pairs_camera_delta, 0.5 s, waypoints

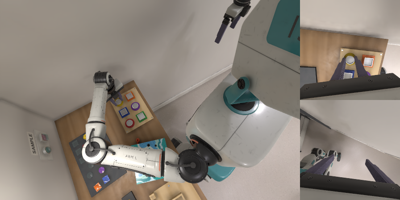R 399 -354 788, 6 39 92, 70 -68 24, 128. L -190 8 888, 6 38 92, 71 -67 23, 35. Base. Camera 835, -6 -39 -92

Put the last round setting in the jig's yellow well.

R: position x=+0 y=+0 z=+0 | L: position x=+0 y=+0 z=+0 rotation rx=-0.2 ry=+0.0 rz=+0.1 grip=+15 | base forward=+0 left=+0 turn_left=+0.0
